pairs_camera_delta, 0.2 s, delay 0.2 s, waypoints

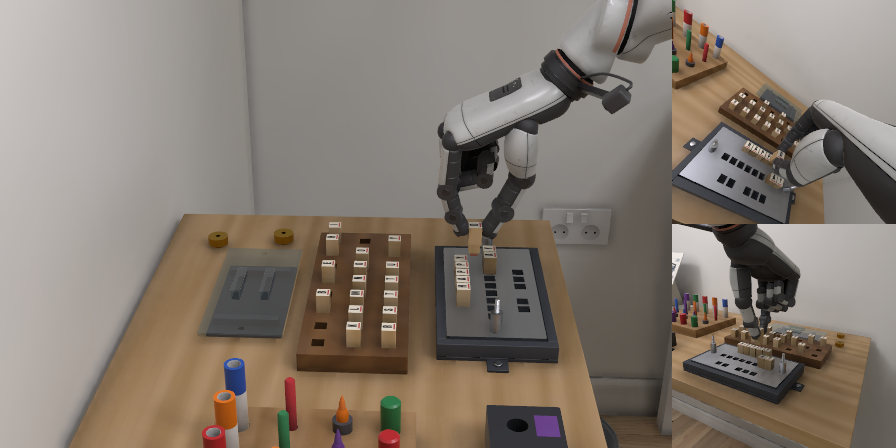R 170 -2 1210, -6 89 46, -99 -10 7, 1, tips 21 51 176, 23 83 178, 10 64 90, -15 61 79, -31 60 72. Base. Camera 642, -2 -90 -44

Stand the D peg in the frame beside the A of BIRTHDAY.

position x=+22 y=+12 z=+8 rotation rx=-0.3 ry=+0.3 rz=-1.0 grip=-1 thumb thumb_x=+1 thumb_y=+11 thumb_z=-3 index index_x=+1 index_y=-10 index_z=-3 middle middle_x=+0 middle_y=+0 middle_z=+0 ring ring_x=+0 ring_y=+1 ring_z=+0 little little_x=+1 little_y=-1 little_z=+1 | base forward=+0 left=+0 turn_left=+0.0
